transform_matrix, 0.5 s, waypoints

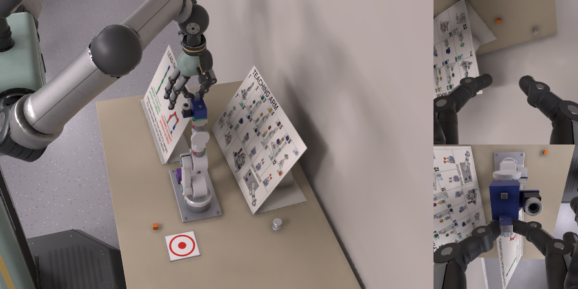R 521 -104 456, 4 0 -100, -100 -4 -4, 6, tips 0 -12 143, 23 78 145, 0 12 146, -23 77 145. L 658 369 324, 46 -27 -85, 50 87 0, 30, tips 0 25 145, 23 -101 131, 0 -23 146, -23 -102 129. Base. Camera 214 -1231 1432, 22 67 -71, 96 -29 3
right matrix: 0.037 -0.999 0.039 0.521 -0.999 -0.037 0.004 -0.104 -0.003 -0.039 -0.999 0.456; gripper: 0.006; thumb: 0.000 -0.012 0.143; index: 0.023 0.078 0.145; middle: 0.000 0.012 0.146; ring: -0.023 0.077 0.145
left matrix: -0.732 0.501 0.461 0.658 0.425 0.865 -0.266 0.369 -0.532 0.001 -0.847 0.324; gripper: 0.030; thumb: 0.000 0.025 0.145; index: 0.023 -0.101 0.131; middle: 0.000 -0.023 0.146; ring: -0.023 -0.102 0.129
base: 0.000 0.000 0.000

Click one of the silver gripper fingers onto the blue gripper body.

right matrix: 0.038 -0.999 0.034 0.520 -0.999 -0.038 0.001 -0.106 0.000 -0.034 -0.999 0.458; gripper: 0.000; thumb: 0.000 0.019 0.123; index: 0.023 0.077 0.145; middle: 0.000 -0.036 0.108; ring: -0.023 0.077 0.146
left matrix: -0.732 0.501 0.461 0.659 0.425 0.865 -0.266 0.369 -0.532 0.001 -0.847 0.324; gripper: 0.031; index: 0.023 -0.102 0.129; middle: 0.000 -0.023 0.147
